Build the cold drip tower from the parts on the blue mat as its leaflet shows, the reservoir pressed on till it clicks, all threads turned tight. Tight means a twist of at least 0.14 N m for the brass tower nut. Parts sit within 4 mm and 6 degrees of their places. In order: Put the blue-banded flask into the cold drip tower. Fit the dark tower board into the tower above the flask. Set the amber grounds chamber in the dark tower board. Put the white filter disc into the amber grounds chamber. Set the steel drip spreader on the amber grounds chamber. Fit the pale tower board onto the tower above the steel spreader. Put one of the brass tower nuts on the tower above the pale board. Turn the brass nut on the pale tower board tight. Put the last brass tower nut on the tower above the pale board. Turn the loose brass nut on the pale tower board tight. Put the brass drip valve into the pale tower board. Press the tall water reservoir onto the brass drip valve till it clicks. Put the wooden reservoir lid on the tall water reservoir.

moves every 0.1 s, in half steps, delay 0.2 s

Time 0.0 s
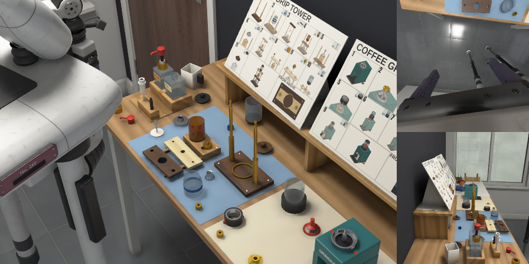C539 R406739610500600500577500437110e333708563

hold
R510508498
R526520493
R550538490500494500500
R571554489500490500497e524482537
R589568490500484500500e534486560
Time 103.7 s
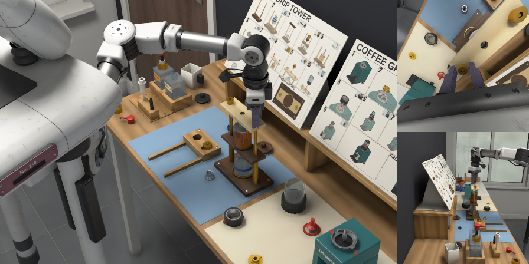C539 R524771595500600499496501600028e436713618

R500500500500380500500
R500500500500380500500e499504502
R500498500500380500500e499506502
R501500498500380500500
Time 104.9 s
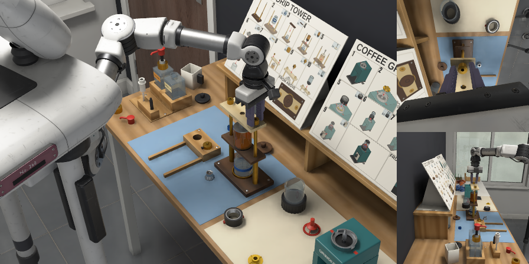C539 R524771595500600500429500430021e435708616

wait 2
R501500498500550500500
R501500498500598500500
R500500500500618500500
R500500500500620500500
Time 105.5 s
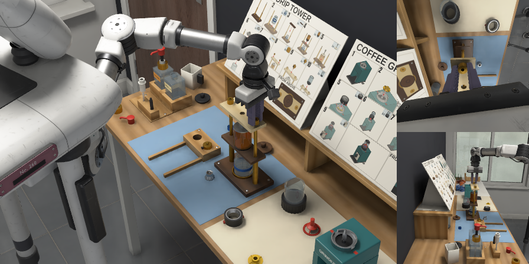C539 R524771595500600500420500439019e435709616

R498500499500620500500e503536511
R498500499500620500500
R498500499500620500500
R498500499500620500500
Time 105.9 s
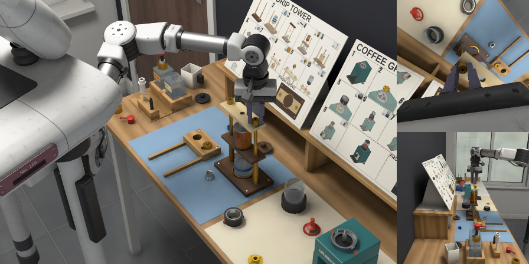C539 R524771595500600500402500522019e436715618

R498500499499620502500
R496500498499620502500
R496500500500620500500
R496500500500620500500
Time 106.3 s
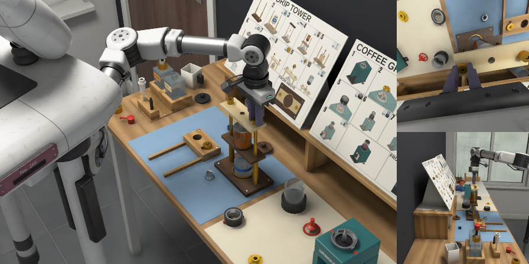C539 R524771595500600499456501590019e437721619

R497500501502620501500
R497500501502620501500
R497500501500620500500e505524503
R497500501500620500500
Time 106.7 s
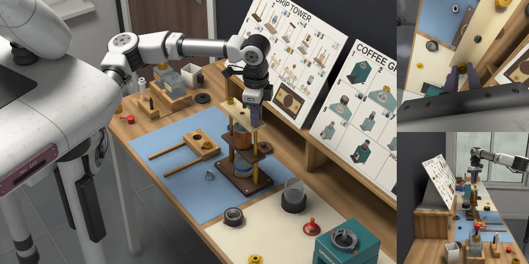C539 R524771595501600500541500591019e437724620

R497500501502620501500e500502500
R498500504502620501500e496482498
R498500504502620501500
R499500502500620500500
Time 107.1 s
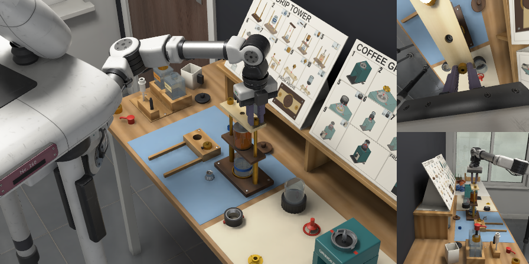C539 R524771595501600499597499525019e438728621

R499498502500620500500
R499498502502620501500
R499498502502620501500e496484498
R499498502500614500510
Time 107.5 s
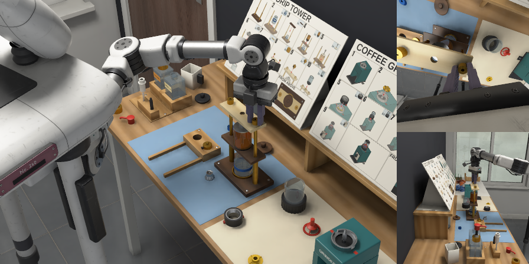C539 R524771595500600499581499441019e438728621

R499498502500582500509
R499498502500546500500
R499498502501520498500
R500500500
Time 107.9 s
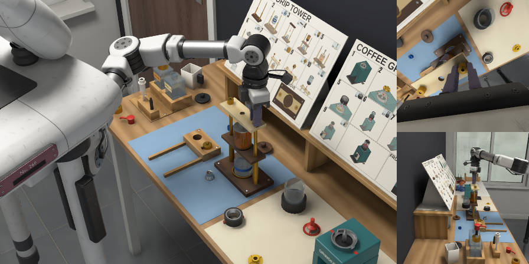C539 R524771595500600499516499401019e438727620

hold
hold
hold
hold
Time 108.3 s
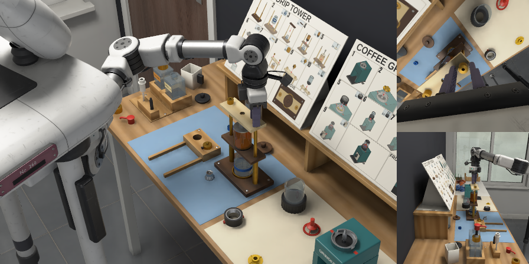C539 R524771595501600499508499400028e437727621

R500500500499450502500
R500500500499402502500
R500500500500382500500
R500500500500380500500
R500500500500380500500
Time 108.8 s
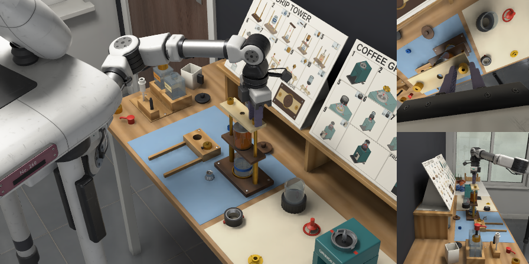C539 R524771595500600499541499409028e438726620

R500500500500380500500
R501500498500380500500
R500500500500380500500
R500500500500380500500
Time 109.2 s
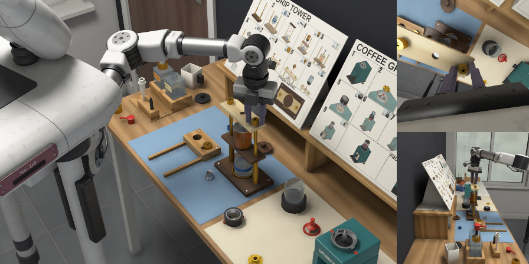C539 R524771595500600500597500474028e437722620

R500500500500380500500
R500500500500380500500
R500500500498380499500
R500500500500380500500
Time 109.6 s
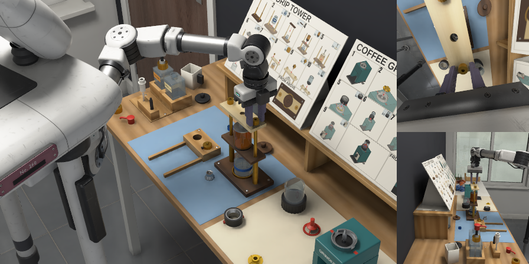C539 R524771595500600500581500559028e436717618

R500500500500380500500
R500500500501380498500e498496499
R500500500500380500500
R500500500500380500500e500498500
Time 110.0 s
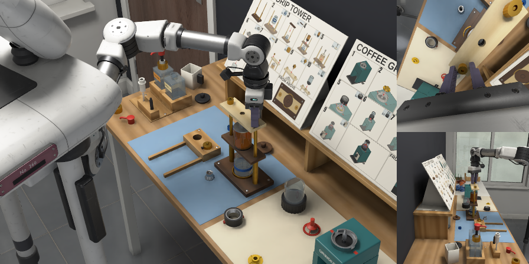C539 R524771595500600499505501600028e436711617

R500500500500380500500e499504502
R501500498500380500500
R500500500500380500500e502504501
R500500500500380500500
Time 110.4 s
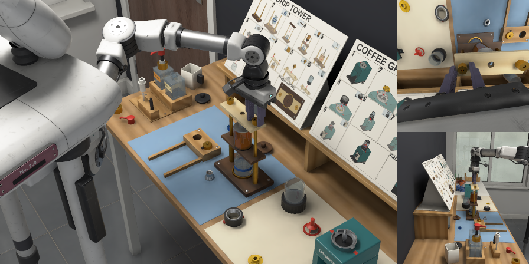C539 R524771595500600500426500567028e436711617

R500502500500380500500e497500501
R500500500500380500500e501508503
R500500500500388500488
R500500500500418500500
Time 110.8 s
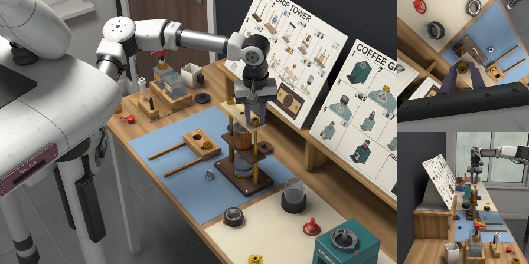C539 R524771595500600500401500485028e436710617

R500498500500454500500
R500500500500480500500
hold
hold
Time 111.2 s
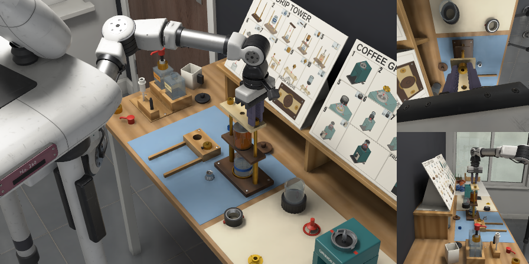C539 R524771595500600500428500431019e435709616

hold
hold
R500500500500550500500
R500500500500598500500e501534512
R500500500500618500500
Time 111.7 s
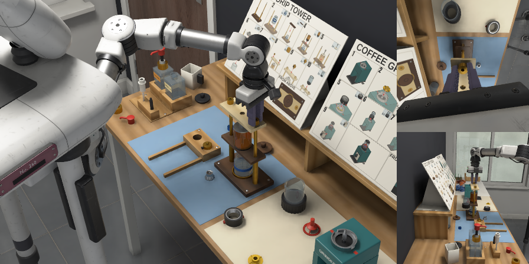C539 R524771595500600500427500432019e435709616

R500500500500620500500
R498500499500620500500
R498500499500620500500
R498500499500620500500
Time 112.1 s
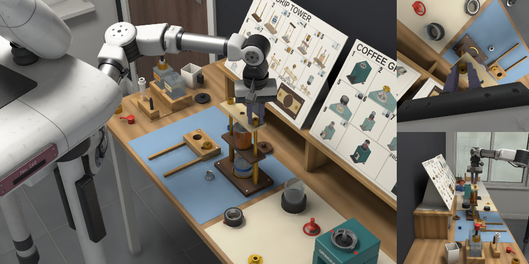C539 R524771595500600500401500512019e436715618

R498500499500620500500
R498500499500620500500
R498500499500620500500
R497500501500620500500
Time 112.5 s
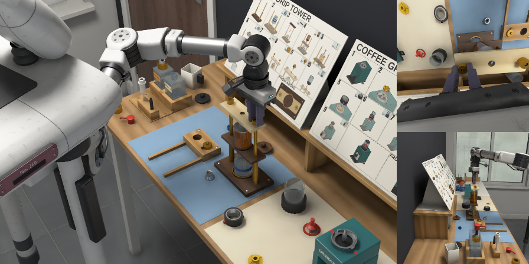C539 R524771595501600500446501584019e437720619

R497500501500620500500
R497500501502620501500e505524503
R497500501502620501500
R497500501499620502500
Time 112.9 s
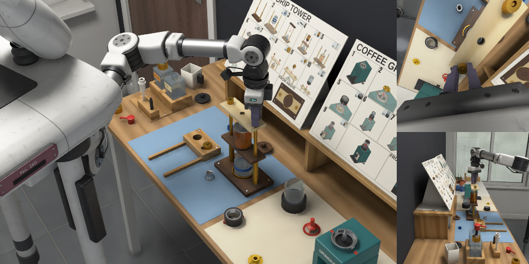C539 R524771595501600499531500595019e437724620

R497500501499620502500
R497500501500620500500e498488499
R499500502500620500500
R499500502502620501500
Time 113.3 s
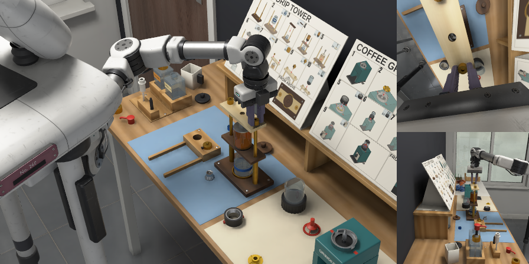C539 R524771595500600499593500536019e438728621

R499500502502620501500
R499500502500620500500
R499500502500620500500e496484498
R499500502500620500500
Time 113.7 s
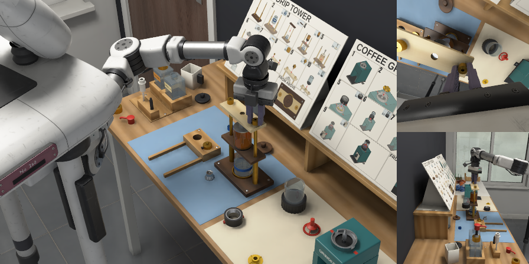C539 R524771595500600500587500450019e438728621

R499500502500614500509
R499500502500584500500
R499498502501548498500
R500498500501520498500
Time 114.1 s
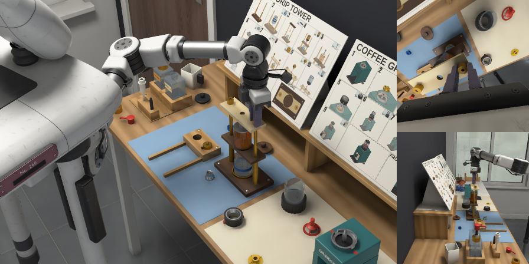C539 R524771595500600499521499402019e438728620

R500500500
hold
hold
hold
hold
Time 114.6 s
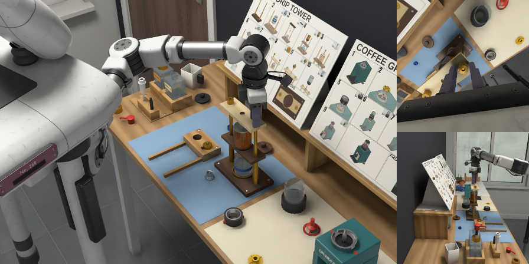C539 R524771595501600499507499400028e438728621

R500500500499450502500
R500500500499402502500
R500500500500382500500
R500500500500380500500
R500500500500380500500
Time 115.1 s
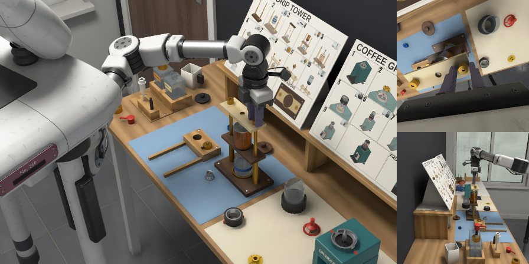C539 R524771595500600499551499414028e438727620

R500500500500380500500
R500500500500380500500
R500500500500380500500
R500500500500380500500
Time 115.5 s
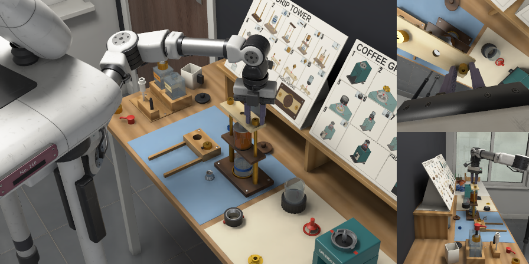C539 R524771595500600500599500485028e437723620

R500500500500380500500
R500500500500380500500
R500500500500380500500
R500500500498380499500
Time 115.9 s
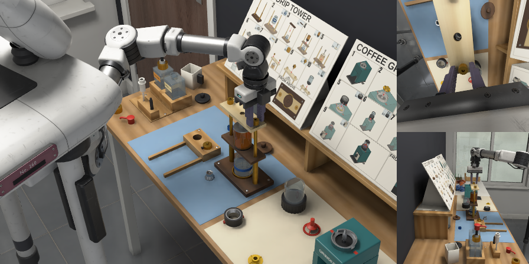C539 R524771595500600500574500567028e436718619

R500500500501380498500
R500500500500380500500e497478494
R501500498500380500500e501496498
R500500500500380500500
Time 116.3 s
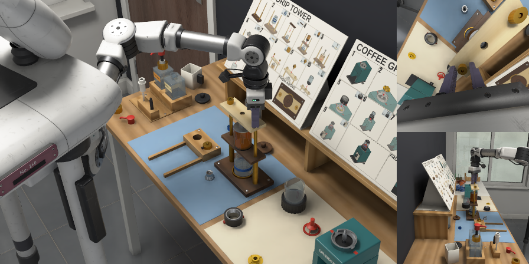C539 R524771595500600500495500600028e436712617

R500500500500380500500e499504502
R500500500500380500500e501506503
R500502500500380500500e500500500
R500500500500380500500e499504502
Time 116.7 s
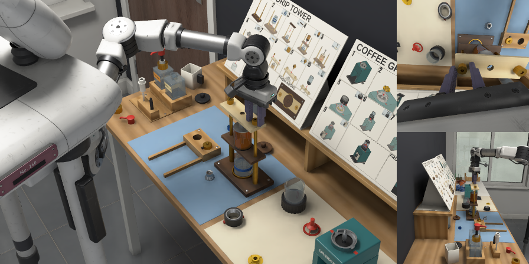C539 R524771595500600500419500559028e436711617

R501498498500380500500
R500500500500380500500e501496498
R500500500500386500488e499506502
R500502500500418500500
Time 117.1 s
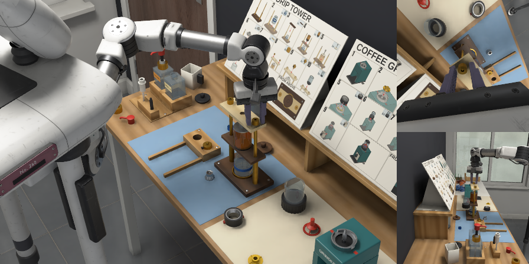C539 R524771595500600500403500475028e436711617

R500500500500454500500
R500500500500480500500
R500500500
R500500500
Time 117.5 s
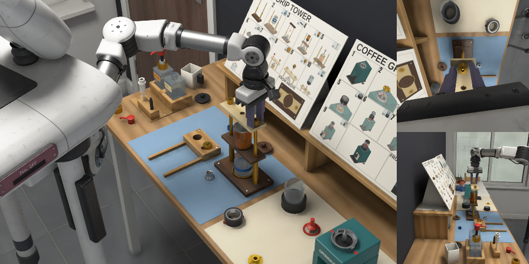C539 R524772595500600500429500430024e436711617

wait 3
R500500500500550500500
R500500500500598500500
R500500500500618500500
R500500500500620500500e504532509
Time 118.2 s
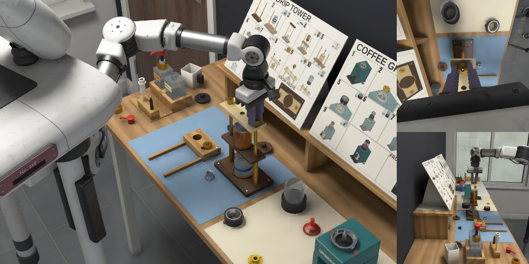C539 R524772595500600500420500440019e436711617

R500500500500620500500
R498500499500620500500
R498500499500620500500
R498500499500620500500
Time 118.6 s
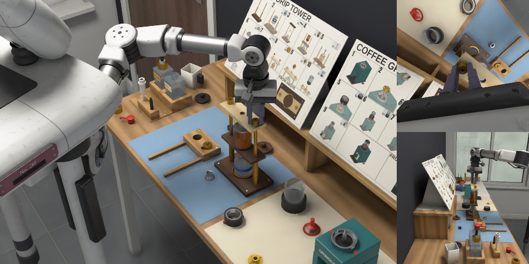C539 R524772595500600500403500523019e436717619

R498500499500620500500
R498500499500620500500
R497500501500620500500e504528505
R497500501500620500500
